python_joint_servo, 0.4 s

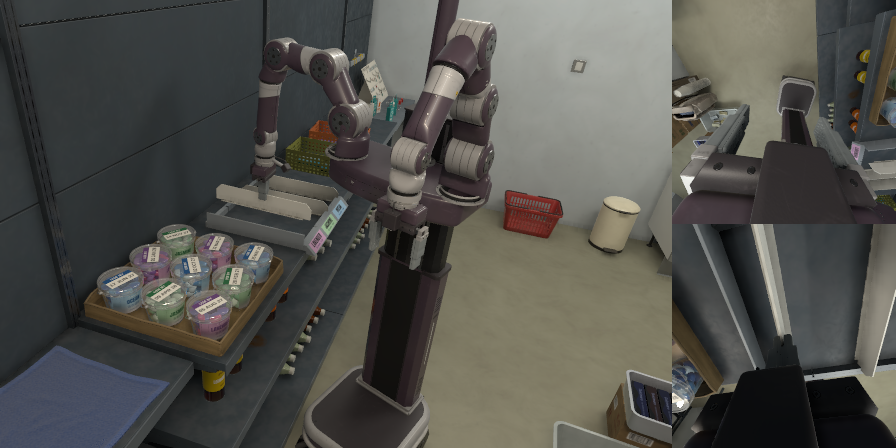R joints 82 32 43 100 7 4 -20, 105 -497 128, 1 -1 -100, -93 -36 -1, 2. L joints 2 20 1 121 0 37 -2, 398 196 342, 0 0 -100, 0 -100 0, 94. Torso joints 974. Base. Camera 1216 614 905, -71 -51 -49, -61 78 9
right.servo_j([1.434, 0.559, 0.753, 1.738, 0.125, 0.076, -0.352])
right.gripper.move(0.002)
left.servo_j([0.030, 0.357, 0.024, 2.111, 0.002, 0.651, -0.032])
left.gripper.move(0.094)
torso.move(0.974)
base.move(0.000, 0.000, 0.000)

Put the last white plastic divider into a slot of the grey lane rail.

right.servo_j([1.589, 0.650, 0.828, 1.587, 0.144, 0.050, -0.526])
right.gripper.move(0.000)
left.servo_j([0.030, 0.358, 0.025, 2.110, 0.001, 0.650, -0.030])
